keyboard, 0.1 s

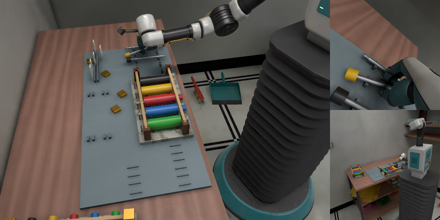R -112 770 1095, 0 100 0, -17 0 99, 0, tips 16 43 123, 24 56 125, 6 52 125, -9 40 63, -21 39 57. Base. Camera 1621, -1 73 68, 100 1 0

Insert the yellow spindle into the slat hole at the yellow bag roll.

> thumb 0 3 -1 index 0 -4 -1 middle 0 -1 -1 ring 0 0 -1
